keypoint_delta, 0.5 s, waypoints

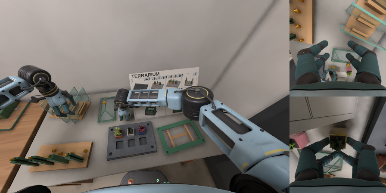R -131 594 339, -14 98 17, 16 19 -97, 32, tips 19 -23 130, 19 25 131, -19 5 124, -19 -5 124. L -393 467 296, 0 100 0, -32 0 95, 46, tips 19 31 132, 19 -31 131, -19 -30 131, -19 30 131. Base. Head -3 51. Camera 637, 0 77 63, 100 0 0

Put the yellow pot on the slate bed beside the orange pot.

R500460500502503487498497513t500508499i500483495m500506503r500495503 L500500501502500495499500503t500500500i500500500 B501499500
